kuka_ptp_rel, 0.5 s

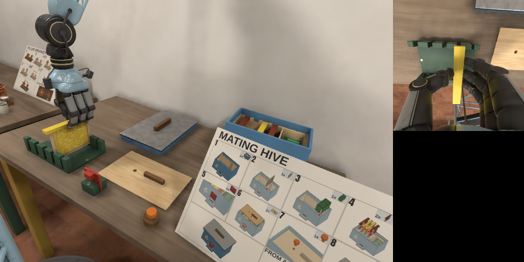R joints 16 75 13 133 27 -31 75, 385 -6 149, 0 -2 -100, -36 -93 2, 16, tips 0 -21 175, 30 18 178, 0 18 178, -30 18 178. Torso joints 895. Base. Camera -231 -459 514, 87 3 -49, 10 -99 11

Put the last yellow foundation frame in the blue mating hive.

PTP_REL {A1 1.71, A2 -9.06, A3 -0.88, A4 4.81, A5 0.85, A6 4.53, A7 -1.87}
GRIP(1.1)
